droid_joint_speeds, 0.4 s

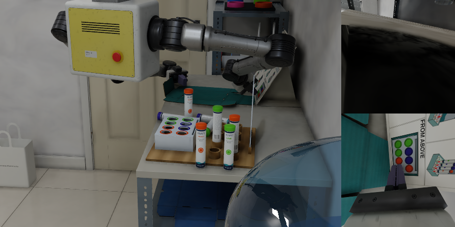R joints 69 76 -103 126 11 -71 40, 453 -430 919, 67 -37 -64, 30 -65 70, 0. L joints 47 -5 -36 43 104 -103 83, 507 -80 907, -65 -75 -13, 75 -66 1, 0. Torso joints 361. Base. Camera -1527 -894 1528, 86 38 -34, 40 -92 0

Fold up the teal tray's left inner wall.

[-0.06, 0.04, -0.02, -0.02, -0.08, 0.06, 0.05, 0.95, 0.00, 0.00, 0.00, 0.00, 0.00, 0.00, 0.00, 1.00, 0.000, 0.000, 0.000, 0.000]
